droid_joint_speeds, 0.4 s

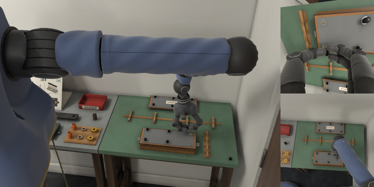R joints 49 89 -84 108 -60 -21 30, 440 -723 883, 0 -17 -99, 22 96 -17, 3, tips 0 -15 159, 15 9 159, -15 13 161. Torso joints 901. Base. Camera -705 -554 1909, 82 5 -57, 4 -100 -3

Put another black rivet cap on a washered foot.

[0.00, 0.01, 0.00, 0.00, 0.01, 0.00, 0.00, 1.00, 0.000, 0.000, 0.000, 0.000, 0.000, 0.000, 0.000, 0.000, 0.000, 0.000, 0.000, 0.000, 0.000]
